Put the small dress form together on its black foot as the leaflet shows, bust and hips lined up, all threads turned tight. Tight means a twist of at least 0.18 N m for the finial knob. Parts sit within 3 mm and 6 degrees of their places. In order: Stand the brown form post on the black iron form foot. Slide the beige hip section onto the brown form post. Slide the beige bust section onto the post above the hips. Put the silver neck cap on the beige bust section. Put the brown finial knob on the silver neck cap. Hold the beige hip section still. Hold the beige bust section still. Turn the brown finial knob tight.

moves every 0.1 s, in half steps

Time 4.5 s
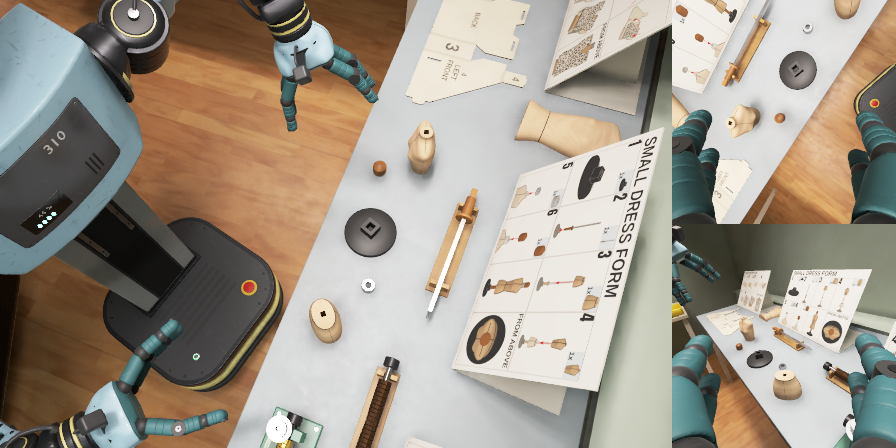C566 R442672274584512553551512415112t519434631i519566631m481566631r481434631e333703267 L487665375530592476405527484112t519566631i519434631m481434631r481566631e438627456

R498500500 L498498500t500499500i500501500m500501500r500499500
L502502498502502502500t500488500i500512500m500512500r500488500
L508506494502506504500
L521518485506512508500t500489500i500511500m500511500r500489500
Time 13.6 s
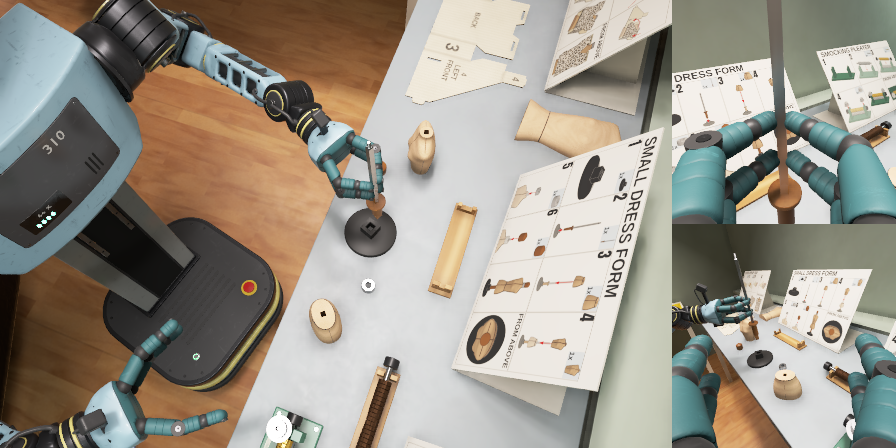C566 R442672274584512553551513415112t519434631i519566631m481566631r481434631e333703267 L503686348565501424425511435002t519507629i519488629m481490629r481509628e409694438

L487548519487482515500
L493544508
L496538504
L498526502
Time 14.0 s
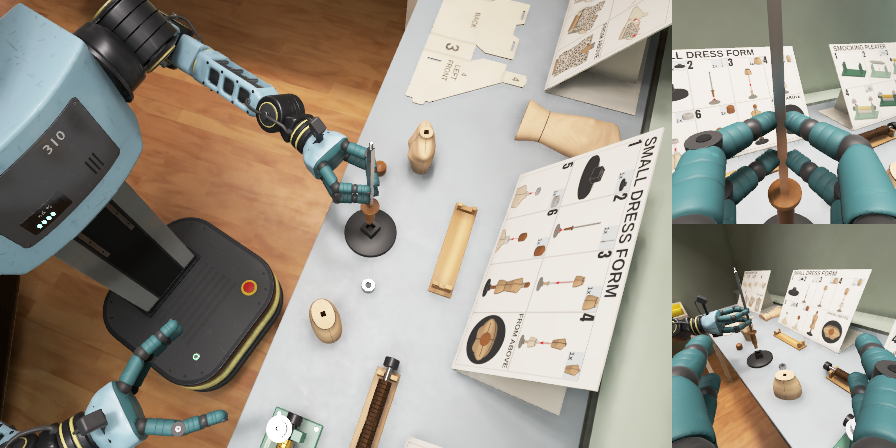C566 R442672274584512553551513415112t519434631i519566631m481566631r481434631e333703267 L502693350569501428428505431002t519507629i519488629m481490629r481509628e403693437

Li500520490m500516492
hold
hold
hold
L498500500500498500500
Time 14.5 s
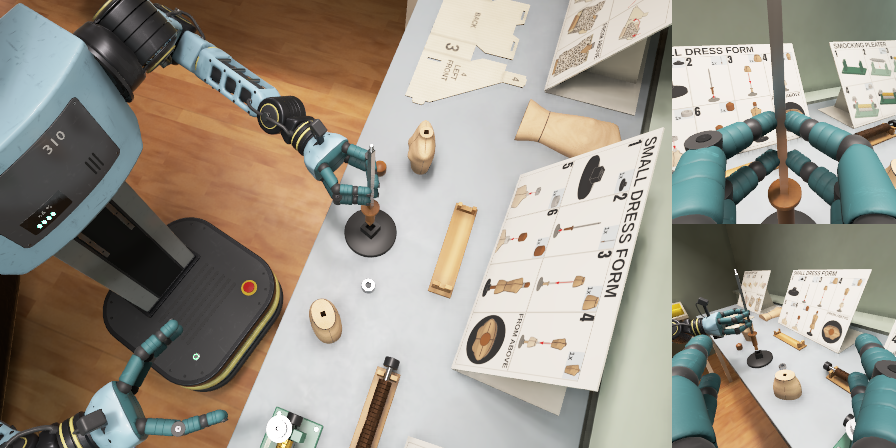C566 R442672274584512553551513415112t519434631i519566631m481566631r481434631e333703267 L502694350569502428428505431002t519507629i519488629m481490629r481509628e405692439

L498504498
L498508498500498498500
L498512496500498498500
L498512498
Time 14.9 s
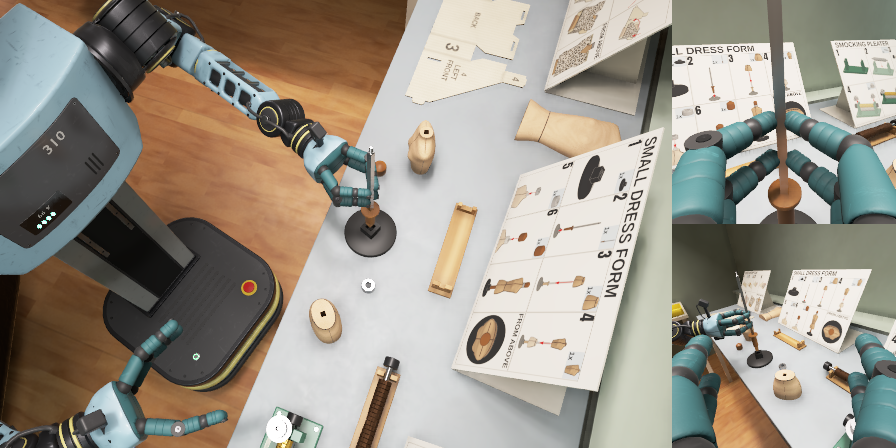C566 R442672274584512553551513415112t519434631i519566631m481566631r481434631e333703267 L502696350570501429429505430002t519507629i519488629m481490629r481509628e405693438

L498512498500498500500
L498512500
L498512502
L498514502
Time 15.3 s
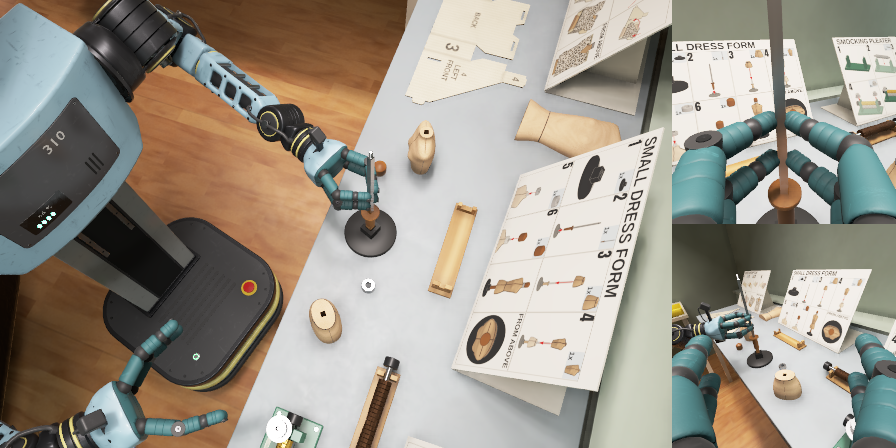C566 R442672274584512553551513415112t519434631i519566631m481566631r481434631e333703267 L502698349571501429429505429002t519507629i519488629m481490629r481509628e405692438

L498514502
L498514500
L498512500
L498512500
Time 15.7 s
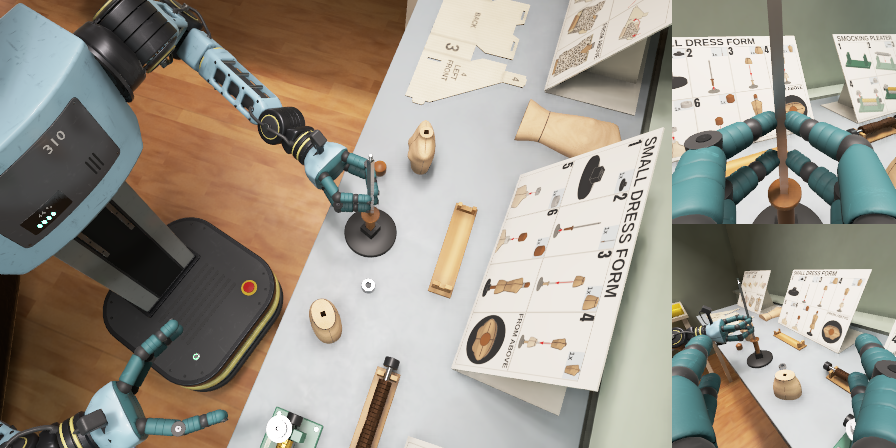C566 R442672274584512553551513415112t519434631i519566631m481566631r481434631e333703267 L502700349571501429429505429002t519507629i519488629m481490629r481509628e408690441

L498512502
L498512502
L498510502
hold
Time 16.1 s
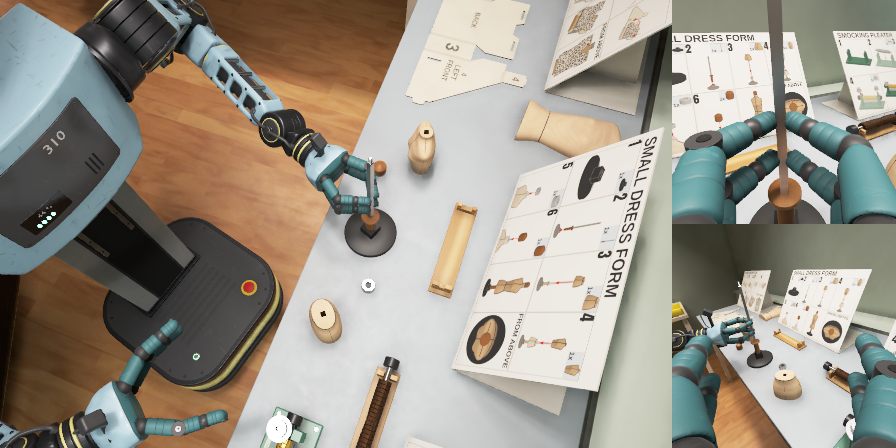C566 R442672274584512553551513415112t519434631i519566631m481566631r481434631e333703267 L502703349571501429429505429002t519507629i519488629m481490629r481509628e411689443

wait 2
L498502500500500500500t500493497i500512495m500509496r500491496
Lt500499500i500501500m500501500r500499500
Lt500502500i500498500m500498500r500502500
Lt500504500i500496500m500496500r500504500
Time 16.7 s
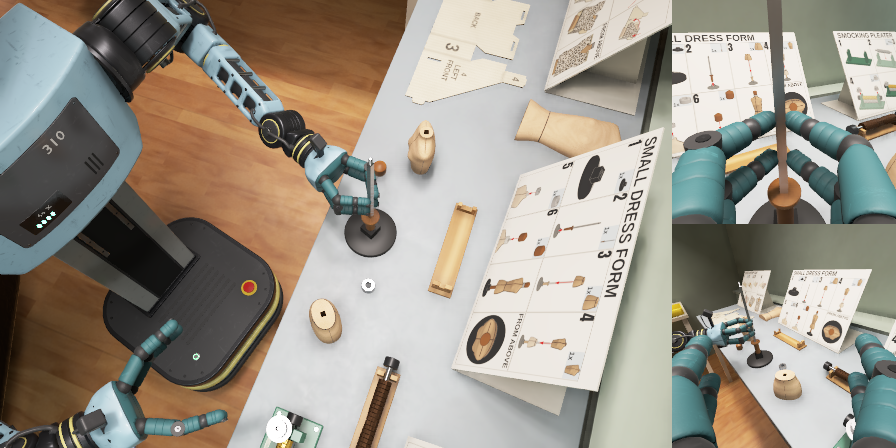C566 R442672274584512553551513415112t519434631i519566631m481566631r481434631e333703267 L502703349571501429429505429005t519508630i519487630m481488630r481510629e411689443

Lt500512500i500491500m500490500r500510501
Lt500527501i500476501m500476501r500525502
Lt500535501i500467501m500467501r500535502
Lt500536501i500464501m500464501r500538502
